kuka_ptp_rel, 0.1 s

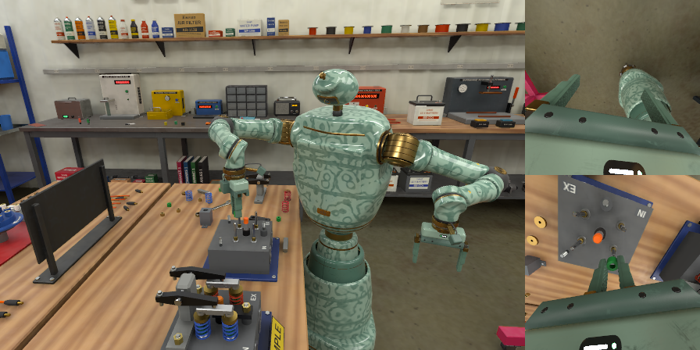R joints 112 22 -99 82 -111 105 -129, 550 -98 197, 0 1 -100, 43 90 1, 18. L joints 127 126 -128 142 106 -114 75, 223 433 60, 0 0 -100, 29 -96 0, 110. Torso joints 277. Base. Camera 1199 555 661, -72 -60 -35, -64 77 -1

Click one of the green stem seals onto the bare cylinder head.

R: PTP_REL {A1 -0.40, A2 -0.07, A3 -0.05, A4 -0.39, A5 -0.01, A6 -0.32, A7 -0.16}
R: GRIP(0.0)
L: PTP_REL {A1 0.03, A2 -0.03, A3 -0.04, A4 -0.06, A5 0.00, A6 0.02, A7 -0.02}
